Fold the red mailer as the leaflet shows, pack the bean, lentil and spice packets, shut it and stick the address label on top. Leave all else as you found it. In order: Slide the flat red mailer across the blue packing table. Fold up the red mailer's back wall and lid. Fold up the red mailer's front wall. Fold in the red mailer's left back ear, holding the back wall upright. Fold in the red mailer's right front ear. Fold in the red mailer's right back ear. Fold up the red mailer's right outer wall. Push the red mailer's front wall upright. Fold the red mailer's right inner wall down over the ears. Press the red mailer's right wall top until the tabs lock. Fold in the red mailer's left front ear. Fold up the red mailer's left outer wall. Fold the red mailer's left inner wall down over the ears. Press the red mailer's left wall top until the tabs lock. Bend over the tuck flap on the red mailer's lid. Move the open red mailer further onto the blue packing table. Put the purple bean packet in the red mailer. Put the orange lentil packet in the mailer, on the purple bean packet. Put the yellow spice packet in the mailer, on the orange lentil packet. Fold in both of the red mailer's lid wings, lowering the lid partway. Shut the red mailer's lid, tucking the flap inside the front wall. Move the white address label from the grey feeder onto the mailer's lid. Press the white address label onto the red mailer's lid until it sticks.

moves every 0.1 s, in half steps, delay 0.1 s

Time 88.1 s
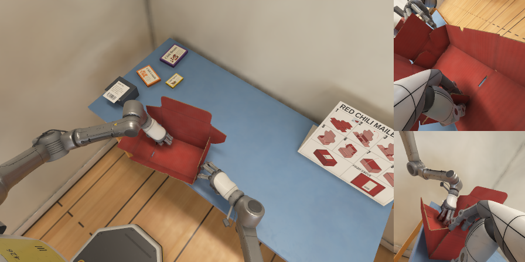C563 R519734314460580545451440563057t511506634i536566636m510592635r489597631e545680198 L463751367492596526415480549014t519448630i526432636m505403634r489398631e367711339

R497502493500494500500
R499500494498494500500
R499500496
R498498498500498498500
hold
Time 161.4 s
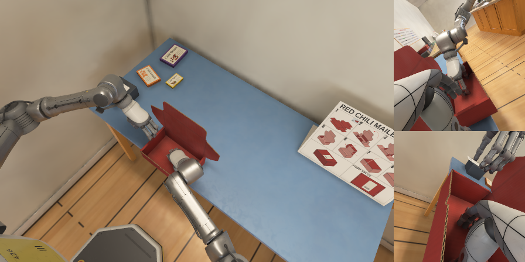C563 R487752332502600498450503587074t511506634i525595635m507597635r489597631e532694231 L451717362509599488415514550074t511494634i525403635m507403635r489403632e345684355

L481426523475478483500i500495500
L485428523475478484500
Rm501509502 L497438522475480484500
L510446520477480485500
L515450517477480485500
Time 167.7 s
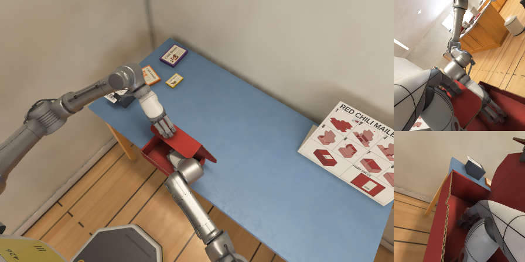C563 R487752332502600498450503587075t511506634i525596636m506597635r489597631e532694231 L475701357535593489453528584079t511496634i525402635m506400635r489404631e372685356

L499492506481502494500t499501500m500501500
Rm501510502 L499492506479500494500t500499500i500503500m500502500r500502500
Ri499501499 L496492507478498496500i500503500r500503500
L496492507477496495500t500501500i500499500m500497500r500493500
Rm501509502 L496492507477496495500t500501500i500500501m500499501r500495500
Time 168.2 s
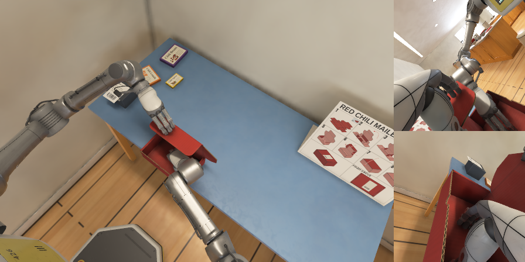C563 R487753332502600498450503587075t511506634i524597635m507597635r489597631e532694231 L475698358540587471455546576078t511496634i524401635m506402635r489405632e373687355

L498492510476494497500t499504500i500497501m500496501r500492500
Ri501499500 L500492510476490497500i501498500m500498500
R499516494 L502492511478488497500i501498500
R497506495490502498500 L500492510478488497500
R496498497 L491482514484492499500
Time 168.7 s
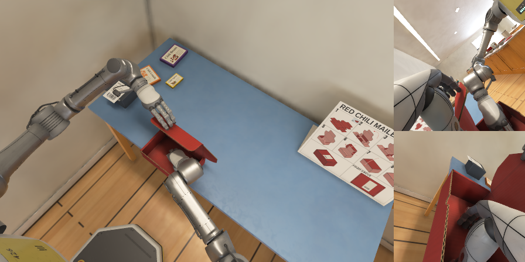C563 R487752332503600497451504587075t511506634i525597635m507598636r489597631e532694231 L475696360546578457451563560086t510500634i525397636m506398635r489398632e372691353

R496488499492502498500 L474470519i500501500
R496482499494504499500m500506501 L463460523
R496476499m500498499 L461458522
R498480498498502500500m499492498 L472470515
Rm499492498
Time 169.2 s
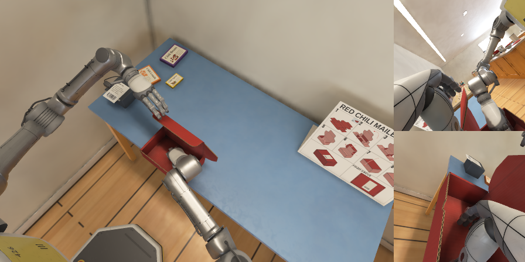C563 R487748332503600494453507588077t511506634i525596635m507602636r489597631e532691233 L467687366547576455450565558085t510500634i525398636m506398635r489398632e367687355

Rm500494499 L500498498
hold
Rm500499500
L499498496
hold
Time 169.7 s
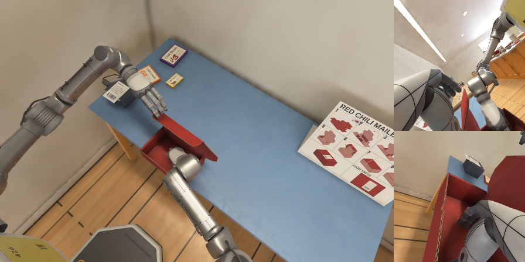C563 R487748332503600493453507588075t511506634i525596635m507597635r489597631e532691233 L467687366547576455450565558085t510500634i525398636m506398635r489398632e367687356

L497496493
hold
hold
R504484493509504504500t500499500i500497501m500499500r500499500 L483506492508496510500t500501500m500501500
R509470486517508508500t500503500i500494501m500496500r500495500 L466516487516494520500t500497500i500503500m500504500r500503500e458486507
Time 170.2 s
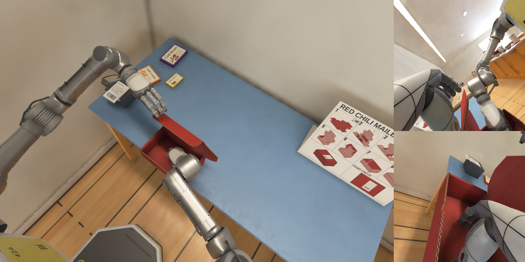C563 R487747332502600496454505589074t511506634i525596635m506596635r489597631e533692231 L466687366545579457448562559085t510500634i525398636m506398635r489398632e365687356

R510464480519510508500t501506500i500491500m500492500r500492500 L456518485520492523500t501494500i500507500m500508500r500507500e449482510
R510464480519508508500t502509500i500490500m500490500r500490500 L456518485520492523500t502490500i500510500m500510500r500510500
R510458482517506508500t502510500i500489500m500489500r500489500 L458520487519494524500t502490500i500511500m500511500r500511500
R510452482513502507500t502510500i500489500m500489500r500489500 L460522488519494524500t502490500i500511500m500512500r500511500
R508450479509500506500t502510500i500489500m500489500r500489500 L460522488518494522500t502490500i500511500m500512500r500511500
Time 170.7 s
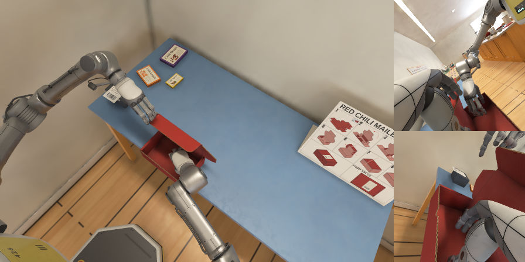C563 R490736328495599512460488591048t513517634i525580636m506582635r489582631e537693219 L454694363528593476432537564060t512488634i525412636m506411635r489411632e351682357

R509452477509498504500t502510500i500495500m500495500r500495500 L462526486518494522500t502490500i500511500m500512500r500511500
R517468477504486501500t501508500i500496500m500495500r500496500 L486550481518494522500t502491500i500511500m500511500r500511500
R528488475496474497500t501503500m500497500r500497500 L512580474514494519500t502491500i500506500m500505500r500505500
R532496476494470499500t500499500m500499500 L526594473513494517500t500499500i500502500m501500500r500505500
R532498476494470499500t500505499i500496499m500498499 L528596471515496515500t500490498i499508498m500503499
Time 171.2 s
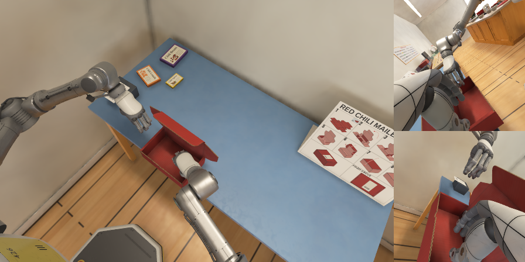C563 R495729322493599512446486583031t515526634i525573636m506574635r489574631e543682214 L451711359510599490424514563034t514475634i525425636m506425635r489424632e348684356

R530496476495470497500t500502500i500500499m500499500 L525594470515496515500t500501500i500502500m500502500
R527496477493470496500i500501500 L522586472513494515500t500497500
R519494486491474494500 L512552480511496508500t500493499i500503500m500502500
R511496496489478492500 L504518493t502480495i499511497m500505498
R504498501490480490500 Lt500500501i500499500m501500500
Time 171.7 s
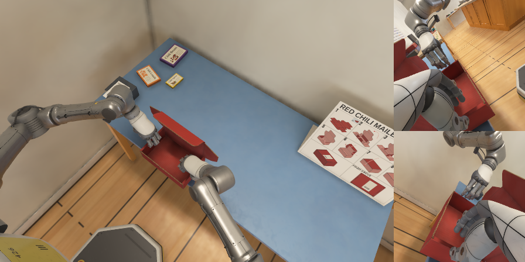C563 R501729318495600505427493568029t515528634i525573635m506573635r489573631e546672216 L456729354500600500421500561018t516465632i525432635m506429635r489426632e353691354

R502498502490482490500e496480538 Lt499507502m500498501
hold
hold
Li500499500
hold
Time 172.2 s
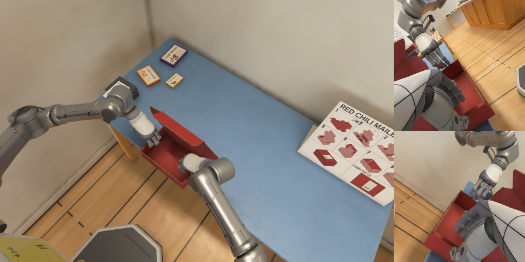C563 R502729318500600500421500562029t515528634i525573635m506573635r489573631e546669221 L456729354500600500421500561029t515472634i525427635m506427636r489426632e353690353

hold
hold
L500498500
L500498500
hold
L498498500
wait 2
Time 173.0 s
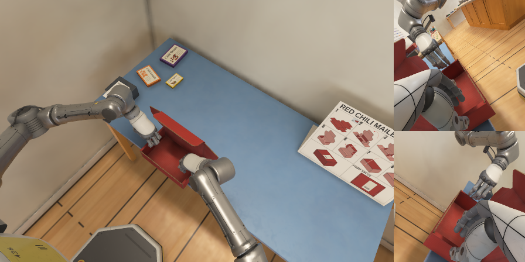C563 R502729318500600500421500562029t515528634i525573635m506573635r489573631e546669221 L456729355500600500421500561029t515472634i525427635m506427636r489426632e353690353

R498504500 L498506500
R498512502 L498512502
R498524502 L498524502
R498532500 L498534500
R498538498 L498538498
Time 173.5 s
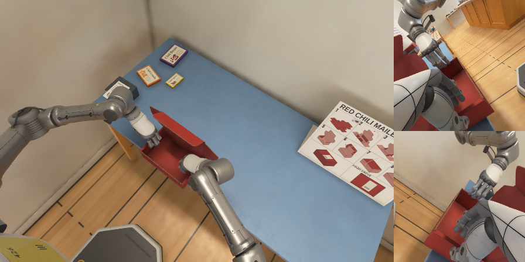C563 R502734319500600500421500562029t515528634i525573635m506573635r489573631e545672221 L455734355500600500421500561029t515472634i525427635m506427636r489426632e353693352

R498538498 L498536498
R498538498500498498500 L498538498
R498536498 L498536498
R498522498 L500520498
L500504498
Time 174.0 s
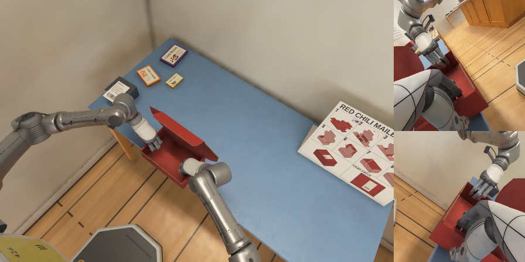C563 R502743319500600500421500561029t515528634i525573635m506573635r489573631e543677222 L455743355500600500421500561029t515472634i525427635m506427636r489426632e353696350

L498498498
hold
hold
hold
R500498500
hold
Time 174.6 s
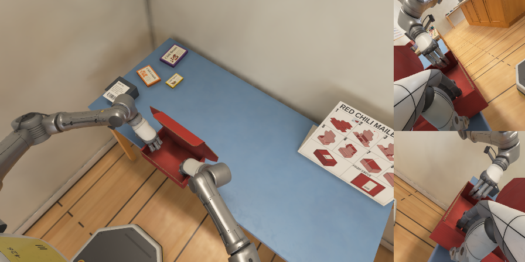C563 R502743319500600500421500561029t515528634i525573635m506573635r489573631e543677222 L455743355500600500421500561029t515472634i525427635m506427636r489426632e353697350

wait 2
Rt501503500i500496500m500496500r500497500 Lt501496500i500503500m500504500r500504500
Rt501505500i500495500m500495500r500496500 Lt501494500i500505500m500505500r500506500
Ri500495500m500495500r500496500 Li500505500m500506500
Rt501504500i500495500m500495500r500496500 Lt501495500i500505500m500506500r500506500
Rt501504500i500495500m500495500r500496500 Lt501496500i500505500m500506500r500506500
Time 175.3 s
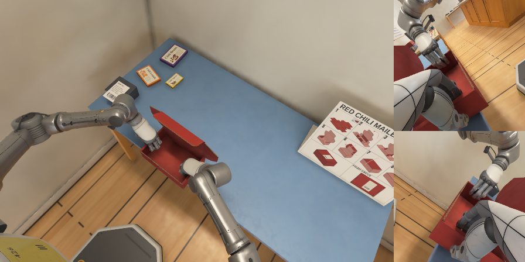C563 R502743319500600500421500561019t516533634i525568635m506568635r489569631e543677222 L455743355500600500421500561018t516467634i525432635m506432636r489432632e353697350

Ri500495500m500495500r500496500 Lt501496500i500505500m500506500r500506500
Rt501504500i500494500m500494500r500496500 Lt501496500i500505500m500506500r500506500
Rt501504500i500494500m500495500r500496500 Lt501496500i500505500m500506500r500506500
Ri500499499m500499499r500496500 Lt500498500i500506500m500501499r500501499
Rt501504500r500496500 Lt500501500i500506500
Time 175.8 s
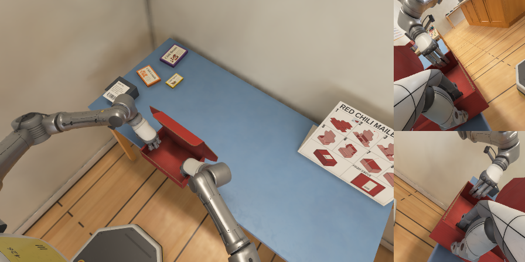C563 R502743319500600500421500561008t516538634i525562636m506562636r489563631e543677222 L455743355500600500421500561007t516462635i525439636m506439637r489439633e353696350

Rt501515495i498489496m500494497r500494500 Lt502483494i498509496m500507496r500505498
Rt503530486i496479492m499488495r500496498 Lt504467485i496517491m499512495r500505498
Rt505541476i495472487m499484492r500492497 Lt506455475i495524487m499515493r500506498
Rt505540477i496474487m499485493r500492497 Lt506457475r500507497
Rt505540477r500494497 Lt506458476
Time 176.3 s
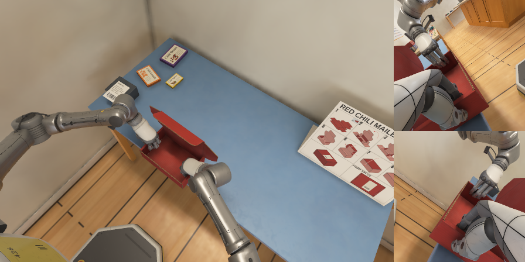C563 R502743319500600500421500561003t517541634i524560635m506560635r489560631e543677222 L455743355500600500421500562003t517460634i524440635m506440635r489440631e353697350

Rt505540477r500493497 Lt506458476
R500498498500502500500t505540477 Lt505458476i496524487m500515493
Rt505540477r500494497 Lt505458476
Rt505540477 Lt505458476
Rt504540477 Lt505458477
R498488498t504540477 L498488498t505458477
R498470498t504540477 L498470500t505458476
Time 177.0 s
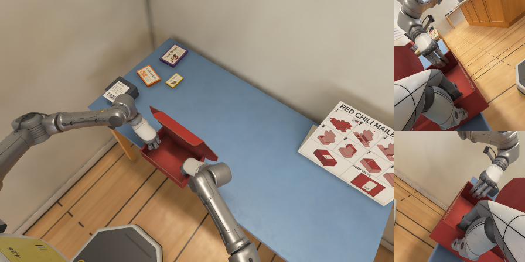C563 R502742319500600500421500561003t517541634i524560635m505561635r489561631e543677222 L455743355500600500421500562003t517460634i525441635m507440635r489440631e353696350

R512466500t504540477 L510466500t505458476i495523488
R534480505500500500500t504540477 L532480503t505458476
R549496508t504540477 L548494506500498502500t505458476
R555500509500500500500t504539477e501488513 L554498507t505458476
R543498507t504540477i496475488 L540498504t505458476
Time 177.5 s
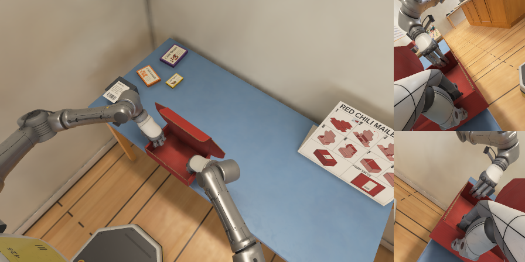C563 R511738321499600500420500561003t517541634i524560635m505560635r489561631e544673223 L464738357500600500421500561003t517460634i526441635m507440635r489440631e363694352

R518496502500500498500t503540477 L516496499t505458476
Rt503540477i496475488 L500496498t505458477
R496496497t503540477i494476488 Lt505458476
Rt503540477 Lt505458476
R500494498t503540477 L498494500t505458476
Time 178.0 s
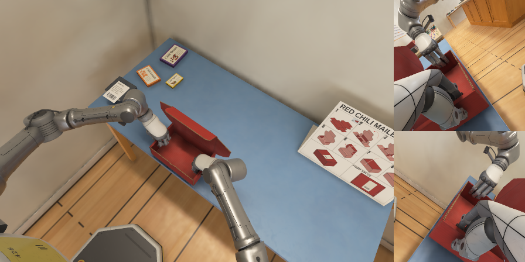C563 R513738321500600500420500560003t517541633i526560635m505560635r489561631e544672223 L467738357500600500421500561003t517460634i526441635m507440635r489440631e365694352

R500482498t503540477i494476488e497486504 L498482500t505458476e504480501
R498466498t503540477e497470505 L498466500t505458477e504464501
R498460498t503540477e497464505 L498460498t505458477e506460499
R499470496t503540478e497472505 L496468497t505458477e506470499
R498484498t503540478 Lt505458476r500506498e504484499
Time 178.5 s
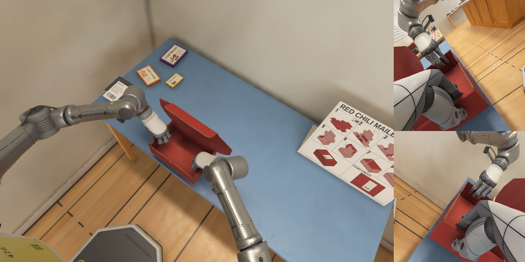C563 R513731321500600500420500560003t517541633i526560635m505560635r489561631e544665223 L467731357500600500421500561003t517460634i526441635m507440635r489440631e365687352

Rt503540478 Lt505458476
Rt503540478m500487494 Lt505458476
Rt503540478 Lt505458477i495524488r500507497
Rt503540478 Lt505458477
Rt502540477 Lt505458476
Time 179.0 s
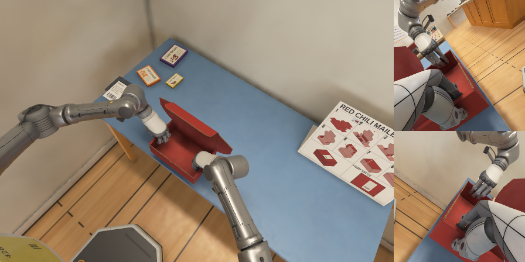C563 R513730321500600500420500560003t517541634i526560635m505560636r489561631e544665223 L467731357500600500421500561003t517460634i524441635m507440636r489440632e365686352

Rt502540477 Lt505458476i496524487 B505502498
Rt502540478 Lt505458476 B514507494
Rt502540478 Lt505458476 B524513489
Rt502540478 Lt505458477 B532517486
Rt502540478 Lt505458477 B539520483
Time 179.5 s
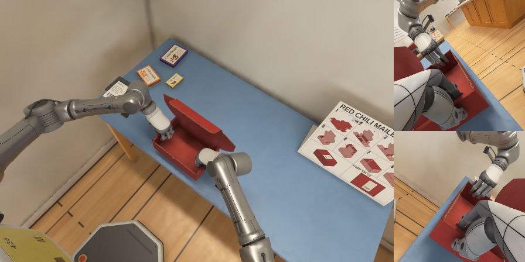C563 R518730328500600500422500563003t517541633i526560635m505560636r489561631e546665229 L473731365500600500423500563003t517460634i526441635m507440635r489440631e371686363

Rt502540478 Lt505458477 B544522481
Rt502540478 Lt505458476 B546523480
Rt502540478 Lt505458476 B545523481
Rt502540478r500493497 Lt505458476 B541521482
Rt502540478 Lt505458477 B535518485
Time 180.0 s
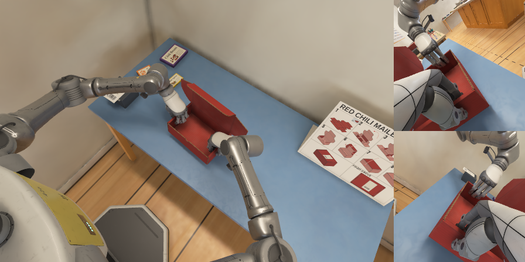C563 R532731346500600500427500568003t517541633i526560635m505560636r489561631e552665244 L489731386500600500427500569003t517460634i526441635m507440635r489440631e386686390

Rt502540478 L497494495t505458477 B527514488
Rt502540478 Lt505458476 B516509493
Rt502540478 Lt505458476 B506503497
Rt501540478 Lt505458476
Rt501540478 Lt505458476
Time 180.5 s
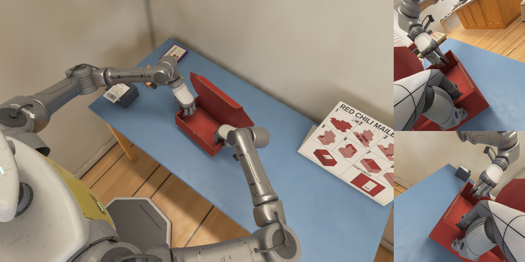C563 R536730350500600500428500570003t517541633i526560635m505560636r489561631e555664249 L494730392500600500429500570003t517460634i526441635m507440635r489440631e392686399

Rt501540478 Lt505458476
Rt501540478 Lt505458476
Rt501540478 Lt505458476
Rt501540478i495475488 Lt505458476
Rt501540478 Lt505458476
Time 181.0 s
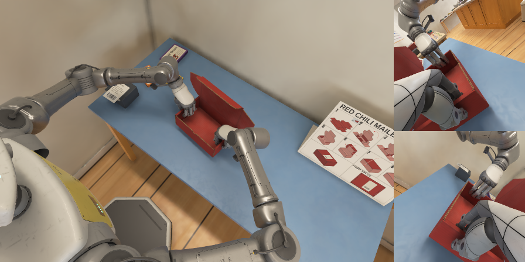C563 R536731351500600500428500570003t517541633i525560635m505560636r489561631e555665249 L494731392500600500429500570003t517460634i526441635m507440635r489440631e392686399

Rt501540478 Lt505458476
Rt501540477 Lt505458476
R498504500500500500500t501539477 L498504500t505458476
R498520500t500539477 L496520497t505458476
R496536497t500539478 L496536497t505458476
